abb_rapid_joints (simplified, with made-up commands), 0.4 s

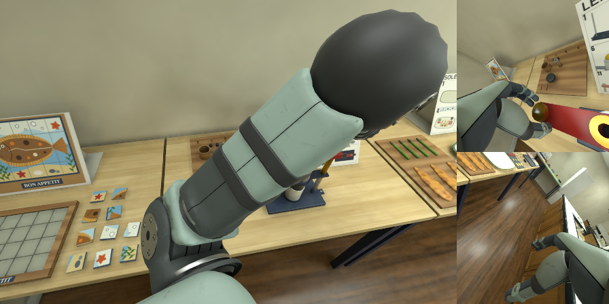R joints 167 21 31 130 52 -9 19, 445 -222 1182, 0 0 -100, 91 -42 0, 81, tips 13 -8 103, 20 86 105, 5 88 106, -9 34 55. L joints 146 -10 -15 107 29 -56 95, 410 368 1122, 0 0 -100, 61 -79 0, 41, tips 13 -13 105, 20 -66 105, 5 -66 106, -9 -34 55. Torso joints 820. Base. Head 65 46. Camera 89 72 1554, 29 63 -72, 91 -42 0
T_ROB_R: MoveAbsJ [167.0,21.4,30.8,129.6,51.7,-9.3,19.4], v10, fine, tool0;
T_ROB_R: g_MoveTo 80.6;
T_ROB_R: Set_thumb [12.9,-8.4,103.5];
T_ROB_R: Set_index [20.1,85.8,105.4];
T_ROB_R: Set_middle [5.0,87.9,105.5];
T_ROB_R: Set_ring [-8.5,33.6,55.1];
T_ROB_L: MoveAbsJ [145.7,-9.8,-15.0,106.8,29.1,-55.9,95.4], v10, fine, tool0;
T_ROB_L: g_MoveTo 40.8;
T_ROB_L: Set_thumb [12.5,-12.5,104.6];
T_ROB_L: Set_index [20.2,-65.7,105.5];
T_ROB_L: Set_middle [5.4,-66.1,105.5];
T_ROB_L: Set_ring [-8.6,-33.7,55.5];
Set_torso [819.7];
Set_base [0.0,0.0,0.0];
Set_head [65.2,46.3];

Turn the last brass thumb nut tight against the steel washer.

T_ROB_R: Set_thumb [12.8,-8.4,103.5];
T_ROB_R: Set_index [20.1,87.5,105.5];
T_ROB_R: Set_middle [4.9,88.0,105.5];
T_ROB_R: Set_ring [-8.5,33.4,55.0];
T_ROB_L: MoveAbsJ [143.2,-7.5,-15.0,102.0,31.8,-63.3,101.3], v50, fine, tool0;
T_ROB_L: g_MoveTo 24.8;
T_ROB_L: Set_thumb [12.6,-20.6,104.7];
T_ROB_L: Set_index [20.2,-55.9,105.5];
T_ROB_L: Set_middle [5.4,-56.6,105.5];
T_ROB_L: Set_ring [-8.6,-33.7,55.6];
Set_base [0.1,0.0,0.0];
